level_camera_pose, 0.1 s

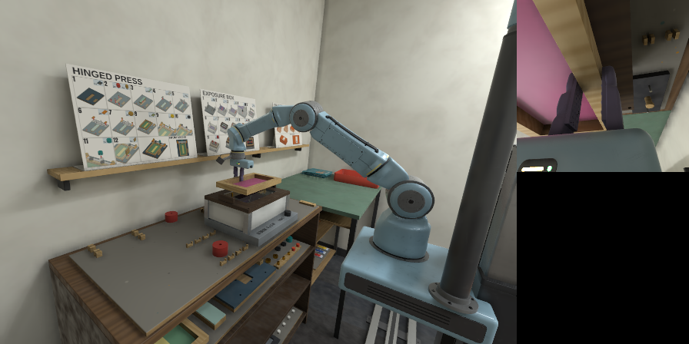R -84 254 1019, 0 100 0, -82 0 57, 21. Base. Camera 1254, 1 21 98, 100 -6 0
R479564505500600500418500557021 B500500500

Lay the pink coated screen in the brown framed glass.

R479564505501600500418501557000
